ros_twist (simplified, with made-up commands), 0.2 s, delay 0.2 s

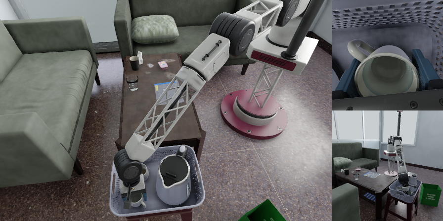R 166 1234 41, -26 22 -94, 64 77 0, 70. Camera -111 1356 872, 43 -53 -73, -78 -62 -1

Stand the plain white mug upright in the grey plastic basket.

twist: {linear: {x: 0.000, y: 0.000, z: 0.000}, angular: {x: 0.00, y: 0.00, z: 0.00}}
gripper: {position: 0.088}
